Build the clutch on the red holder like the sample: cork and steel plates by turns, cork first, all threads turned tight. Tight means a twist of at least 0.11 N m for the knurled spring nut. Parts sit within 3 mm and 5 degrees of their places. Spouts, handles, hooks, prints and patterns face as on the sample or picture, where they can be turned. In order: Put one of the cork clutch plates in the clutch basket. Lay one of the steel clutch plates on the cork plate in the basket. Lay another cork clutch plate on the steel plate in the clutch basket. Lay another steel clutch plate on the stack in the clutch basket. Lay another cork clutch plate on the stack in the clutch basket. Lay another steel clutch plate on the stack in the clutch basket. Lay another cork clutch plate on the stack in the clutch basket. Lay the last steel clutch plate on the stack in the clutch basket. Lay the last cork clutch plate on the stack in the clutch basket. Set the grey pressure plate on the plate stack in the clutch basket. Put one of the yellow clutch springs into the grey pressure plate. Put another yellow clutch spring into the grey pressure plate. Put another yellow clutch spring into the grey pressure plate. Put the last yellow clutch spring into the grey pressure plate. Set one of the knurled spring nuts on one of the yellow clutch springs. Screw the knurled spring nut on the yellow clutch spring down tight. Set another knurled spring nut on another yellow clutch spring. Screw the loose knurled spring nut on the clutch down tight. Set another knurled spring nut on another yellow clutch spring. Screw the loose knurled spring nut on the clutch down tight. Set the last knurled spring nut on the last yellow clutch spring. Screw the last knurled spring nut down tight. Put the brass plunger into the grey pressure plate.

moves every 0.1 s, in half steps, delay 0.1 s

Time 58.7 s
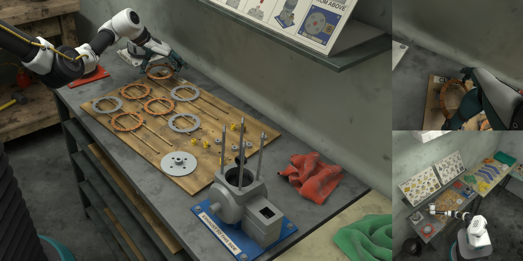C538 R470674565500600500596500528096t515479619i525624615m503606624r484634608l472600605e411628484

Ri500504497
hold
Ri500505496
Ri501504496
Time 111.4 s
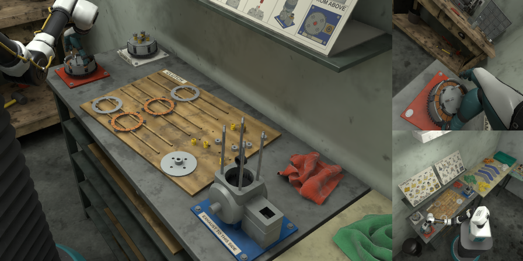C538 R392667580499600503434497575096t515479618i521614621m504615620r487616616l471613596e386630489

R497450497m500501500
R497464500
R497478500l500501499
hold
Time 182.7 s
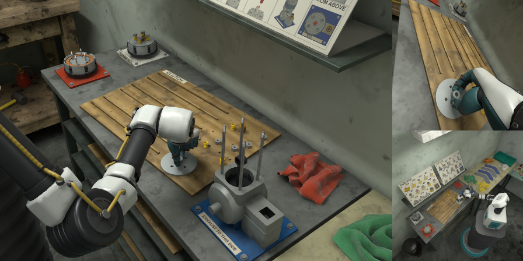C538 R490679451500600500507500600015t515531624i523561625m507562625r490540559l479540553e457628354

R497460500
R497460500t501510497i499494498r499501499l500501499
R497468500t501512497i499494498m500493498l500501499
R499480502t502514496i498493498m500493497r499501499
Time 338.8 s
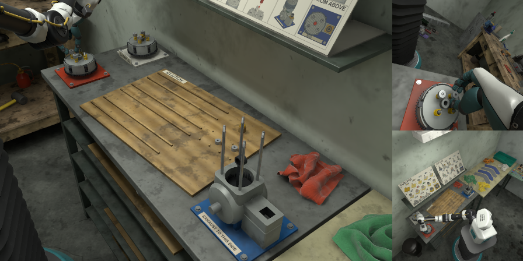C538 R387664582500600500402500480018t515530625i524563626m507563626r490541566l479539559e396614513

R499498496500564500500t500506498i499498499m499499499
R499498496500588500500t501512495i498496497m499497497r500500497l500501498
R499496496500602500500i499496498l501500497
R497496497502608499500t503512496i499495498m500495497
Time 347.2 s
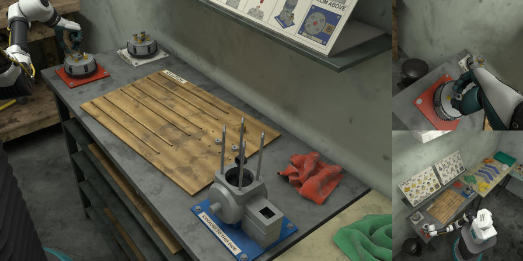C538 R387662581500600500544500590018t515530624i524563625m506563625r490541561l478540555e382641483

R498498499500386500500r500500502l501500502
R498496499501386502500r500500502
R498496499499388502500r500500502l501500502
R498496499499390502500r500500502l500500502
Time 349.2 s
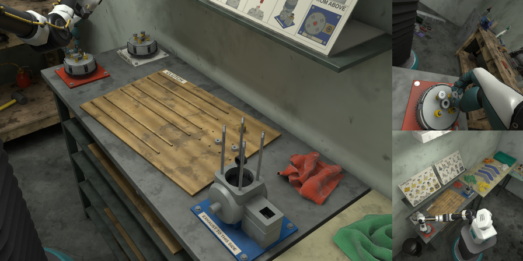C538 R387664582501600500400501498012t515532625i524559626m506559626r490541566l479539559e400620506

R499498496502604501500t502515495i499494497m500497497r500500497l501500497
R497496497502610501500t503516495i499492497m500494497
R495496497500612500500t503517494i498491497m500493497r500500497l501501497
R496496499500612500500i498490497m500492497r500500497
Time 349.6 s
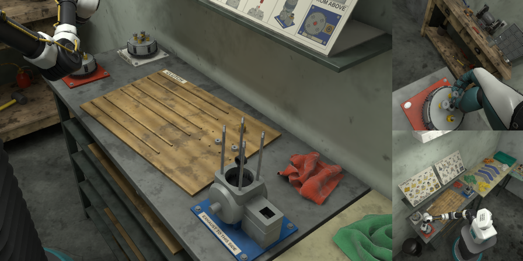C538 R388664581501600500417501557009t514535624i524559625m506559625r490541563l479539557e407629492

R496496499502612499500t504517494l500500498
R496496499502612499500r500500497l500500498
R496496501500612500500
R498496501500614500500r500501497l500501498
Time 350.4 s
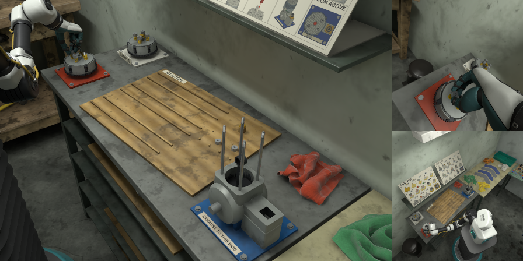C538 R387664581499600500560500580008t515535624i525558625m506558625r490541557l478541552e376640485

R498496501498618499500t504515495i498493497m500496498r499501499
R498496501498618499500r500501499
R498494501498618499500
R499494498498588499500t505517494i498492497
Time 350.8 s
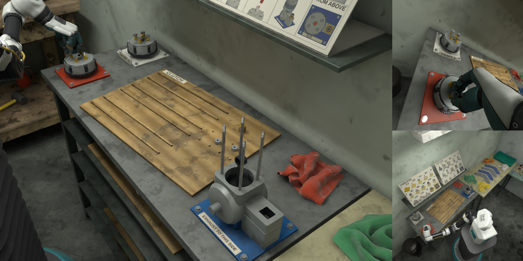C538 R387664581499600501600501510008t514534624i524558625m506558624r490542556l478542551e365630499

R499494498498544499500t505518494i498491497m500494497
Rm500493497
hold
hold
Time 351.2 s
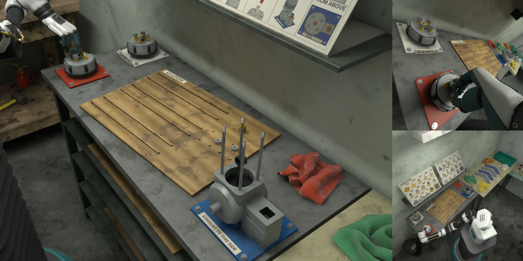C538 R387664581500600501595500470008t514535624i524558625m506558624r490543556l478542551e363622508

R501494498498498499500t502509498i499496499m500497499
R499494498498494499500t499500500i500501500m500501500
R499490498498484501500t500498500i500503500m500503500
R499486498500470500500t500497500i500504500m500505500
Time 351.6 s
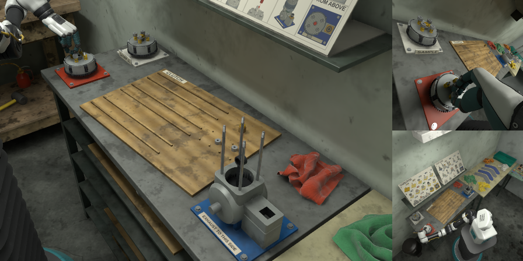C538 R387664581501600500596500472010t514534625i524558625m506558625r490543556l478542551e363622508

R499486498500442500500
R497490497498412501500i500502500m500502500
R498496494498392501500t501499500i500501500r500499502l500499501
R499496496500386500500i500501500r500498506l500500503
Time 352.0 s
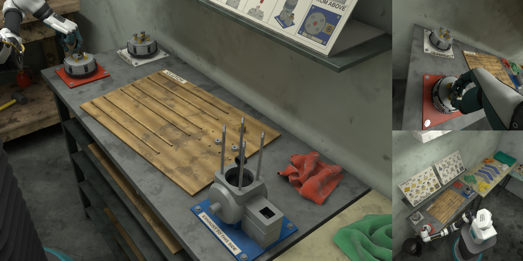C538 R387662582500600500598501520017t514531625i524562625m506563625r490543556l478542551e366633496

R499496496502382499500r500499504l500499504
R499496498502384499500r500499503
R499498498502384499500r500499505l501498505
R498496499500384500500m500501501l501498503
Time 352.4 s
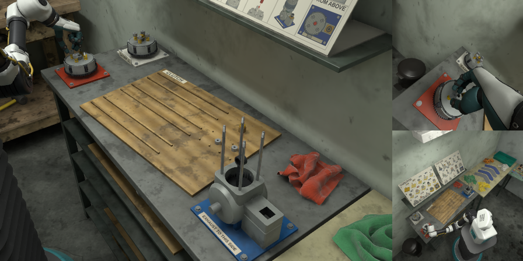C538 R387662581500600500560500580018t515530625i524563625m506563625r490541560l478541555e376640486

R498496499500386500500r500500504l501499503
R498496499500388500500r500500502l500500502
R498498499499388502500
R498496499499390502500r500500501
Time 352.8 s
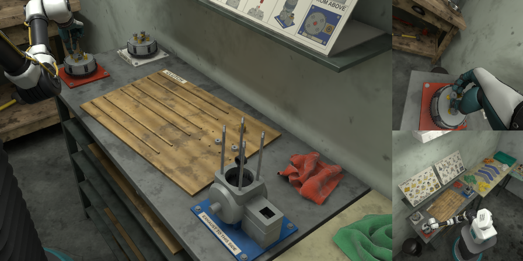C538 R387662581502600500482500598018t515530625i524563625m506564626r490540565l479539559e397638482

R498496499499390502500
R498496499499388502500
R498494501499388502500
R500494500498390501500
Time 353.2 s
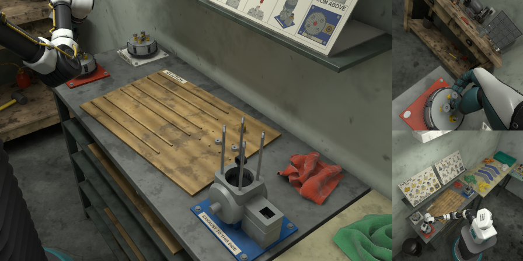C538 R387663581501600500418501557018t515530625i524563625m506564626r490540566l478539559e407629492

R498496499498400501500
R495500497501422502500
R496504495501448502500
R500502494500474500500
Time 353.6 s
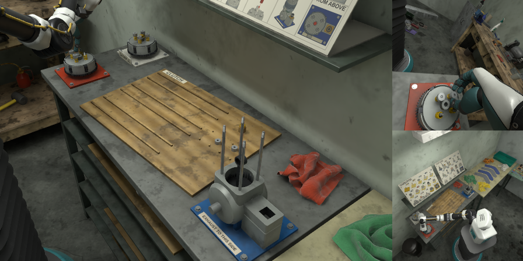C538 R387663582500600500401500487018t515530625i524563625m506564626r490540566l478539559e397616511

hold
hold
hold
R498496499500504500500t500506500i499495500m500494500
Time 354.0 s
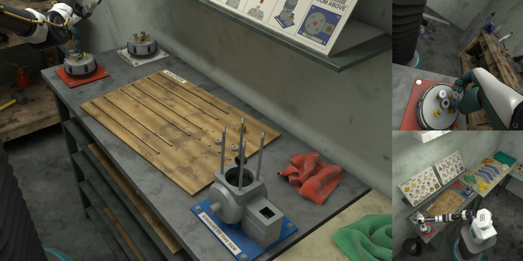C538 R387664581500600500402500480018t515530625i524563625m506564626r490540566l478539559e396615512

R498496499500512500500
R499498498499538498500t500503500i500495500m500494500
R499498496499564498500t501505498i500499499m500499499
R498498494500588500500t501511496i499497498m500498497r500500497l501500498
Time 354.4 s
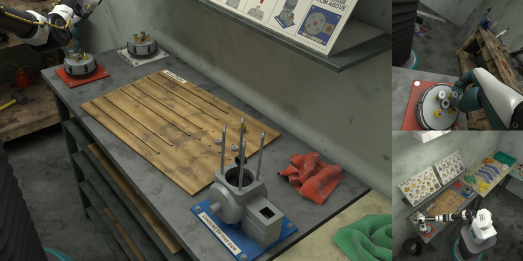C538 R387664582500600500400500491012t515532625i524560626m506559626r490540566l478539559e398617510

R499498496502604501500t503516494i498495497m500496496
R497496497502610501500t503517494i498493497m500493496r500500497l501501497
R495494497500612500500i499492497r500500497
R494494500500612500500r500500497l501500498
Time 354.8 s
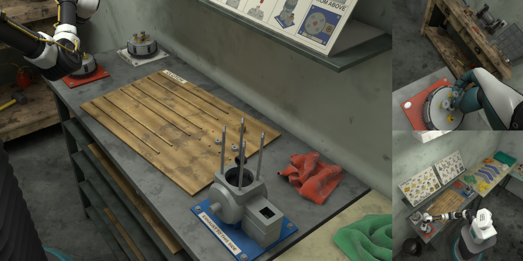C538 R388664581501600500418501557010t514535624i524560625m506560624r490540563l479540557e407629492

R494496500502612499500t504516495r500500497l500500498
R496494499502612499500i498493498r500500497l500500498
R496494501502612499500
R498496501500614500500t505516494m499492497r500501497l500501498
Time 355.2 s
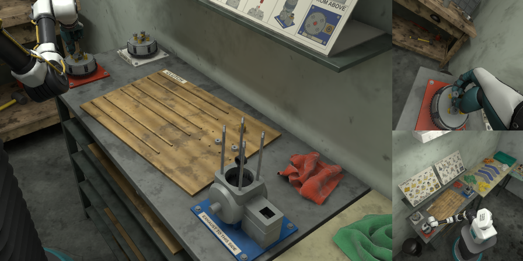C538 R387664581500600499483501598009t513535624i524559624m507559624r490540560l479540555e397639482

R498496501499616498500
R499496502499618498500
R499494502499618496500i498492497m500494497r500501499l500501498
R498494501499618498500
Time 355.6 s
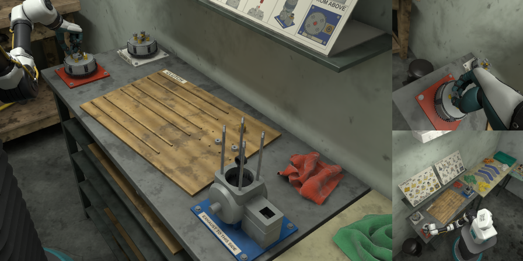C538 R387664581499600500560501580009t514535624i524559625m506558624r490541557l478541553e376640485

R498494501498618499500
R500494500498618499500t505517494r499501499
R500494500498616499500
R499494498499590498500
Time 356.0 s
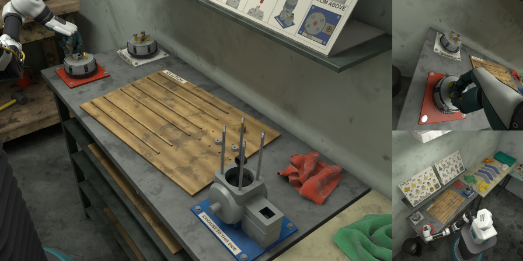C538 R387664581499600500600501510009t514535624i523559624m506558624r490542557l478542551e365630500

R499492498499546498500
hold
hold
Ri499493498m500495498r500501500
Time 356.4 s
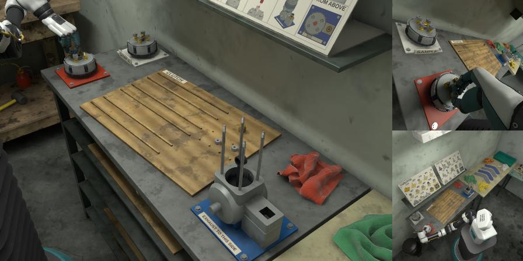C538 R387664581500600501595500469009t514535624i523559625m506559624r490542556l478542551e363622508

R501494498498496501500t502508498i499497499m500497499
R501492498498490501500t500499500i500501500m500501500r500499500
R501488498498476501500t500497500i500502500m500502500r500499500
R499484498500460500500i500502500m500503500
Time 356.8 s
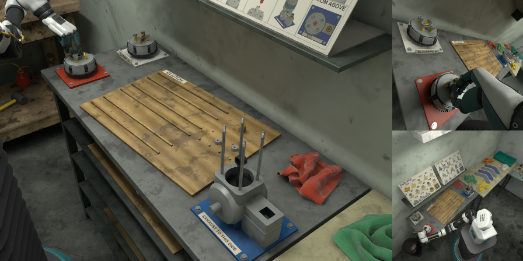C538 R387664581500600500596500472011t514534624i523559625m506559624r490543556l478542551e364622508

R498486499500430500500i500502500
R497494497500402500500t500499500i500501500m500501500
R499498496499388498500t501499500i500501500m500501500r500498503l500499501
R501496496501384498500i500501500r500499506l501498505
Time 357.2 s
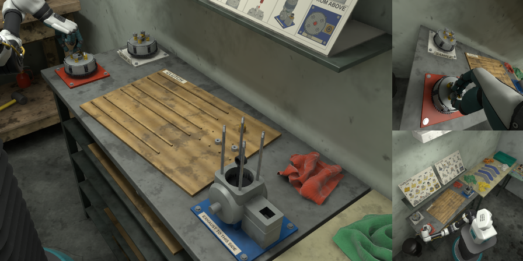C538 R387662582499600500598501519015t514532624i523562625m506562624r490542556l478542551e366631498

R499496498502384499500m500502501l500498504
R498496499500384500500i500501501r500500504l501498506
R498498499500384500500r500500502
R498498499500384500500t500499500r500500502l501500504
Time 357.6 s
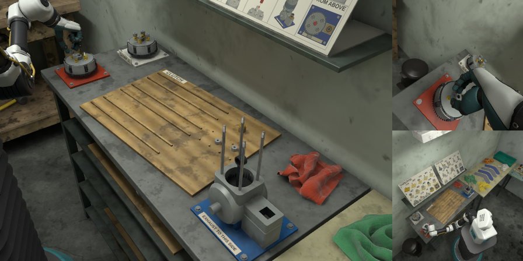C538 R387662581500600500553500585017t515531624i523563625m506563625r490540562l478540556e377640485

R498496499501386502500r500500502l500500502
R498496499501388502500r500500502
R499498496499388502500r500500502
R499496498498388501500
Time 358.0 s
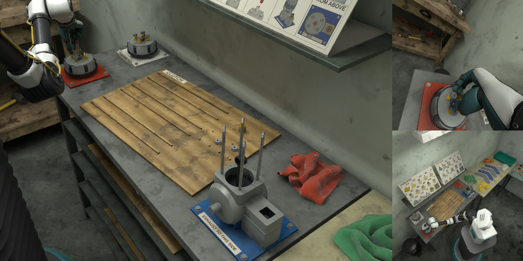C538 R387662581501600500474500597018t515530624i523563626m506564625r490540565l478539559e399638483

R498496499498388501500
R498494501499390502500
R498494499499390502500
R500494500499392502500
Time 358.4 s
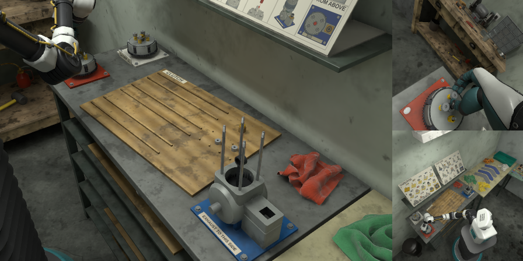C538 R387663581501600500413501550018t515530624i523563626m506564625r490540566l478539559e407628494

R498498499499406502500
R495502497500432500500
R496504495500458500500
R498500494
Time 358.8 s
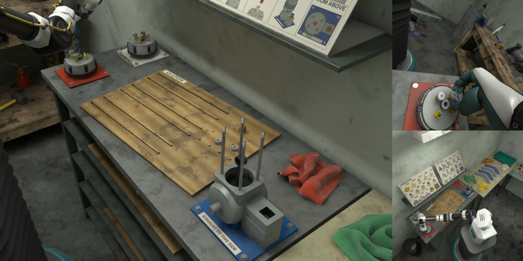C538 R387663582500600500401500484018t515530624i523563626m506564625r490540566l478539559e396615512

hold
hold
hold
R498498499500504500500t500504501i500494500m500495500
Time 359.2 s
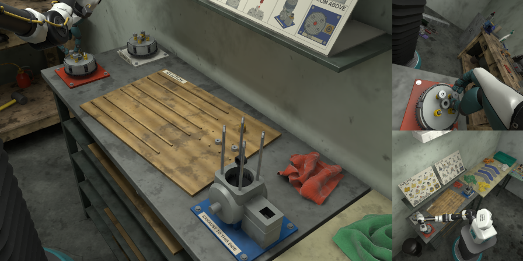C538 R387664581500600500402500480018t515530624i523563626m506564625r490540566l478539559e396614513

R498498499500512500500
R501496498501536498500m500495500
R501496496501564498500t501504499i500498499m500499499
R499498496500588500500t501510496i499494497m500497498r500500498l501501498
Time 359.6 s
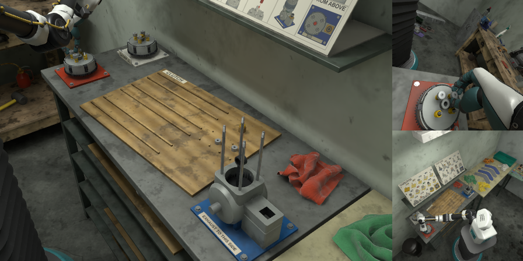C538 R387664582501600500400501491012t515532625i524560626m506559625r490540566l478539559e398617510

R499498496501602502500t503515494i498492496m500495496r500500497
R497496497501610502500t503516495i498491497m500493497l501501497
R497496497502612499500t504515495i498490497r500500497
R495496497502612499500r500500497l500500498
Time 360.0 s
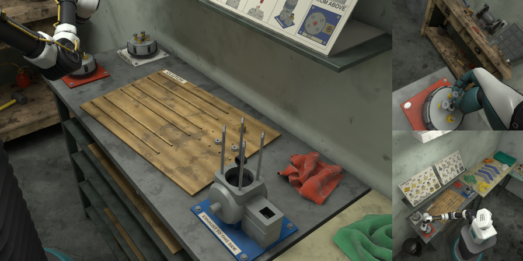C538 R388664582501600499418501557010t513535624i524559625m506559624r490540563l479540557e407629492

R495496497502612499500i498490496l500500498
R496496499500612500500r500500497l500500498
R496496499500610500500
R496496499499612498500t505515495m499494497r500501497l500501498
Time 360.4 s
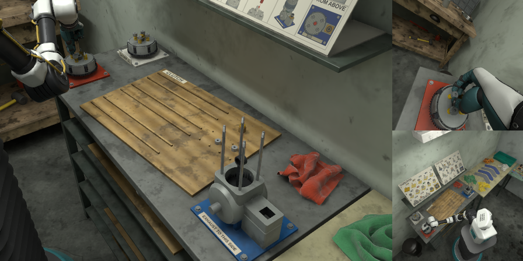C538 R388664581500600499483500599009t513534624i524559625m506558624r490540560l479540555e397639482

R498496499499616498500
R498496499499618498500
R496494501499618496500r500501498l500501498
R496494501499618496500
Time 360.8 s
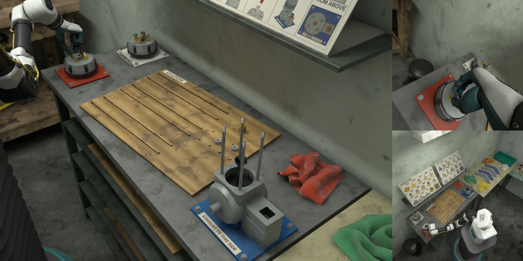C538 R387664581499600500560501580009t514534624i524559625m506558624r490541558l478541553e376640485

R498494501499618498500
R498494501499618498500t505516494r499501499
R498494501498618499500
R498492501498590499500
